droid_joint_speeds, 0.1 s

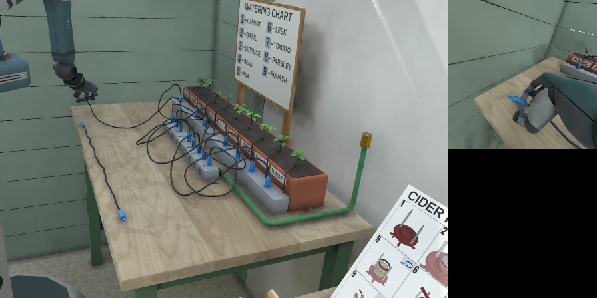R joints -14 60 117 -43 42, 566 162 871, 16 46 -87, 95 -32 1, 1, tips 18 36 105, 19 59 107, 6 45 63. Torso joints 771. Base. Camera -662 -1162 1427, 81 43 -39, 49 -87 6

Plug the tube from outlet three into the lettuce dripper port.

[0.18, -0.81, 0.47, 0.21, -1.07, 1.00, 0.000, 0.000, 0.000, 0.000, 0.000, 0.000, 0.000, 0.000, 0.000, 0.000, 0.000, 0.000, 0.00]
